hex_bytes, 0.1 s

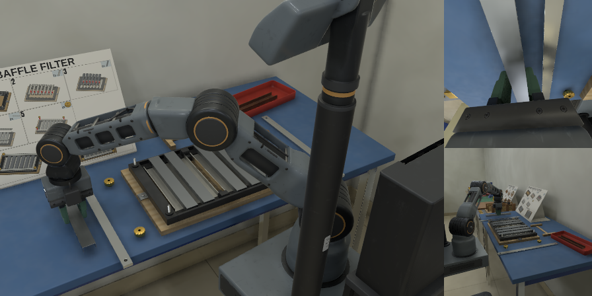R -338 739 829, 1 100 -1, 86 0 51, 29. Base. Camera 766, 1 56 83, 100 -1 0

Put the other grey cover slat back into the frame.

7FA88272E7FB80E7FFFC5800800800
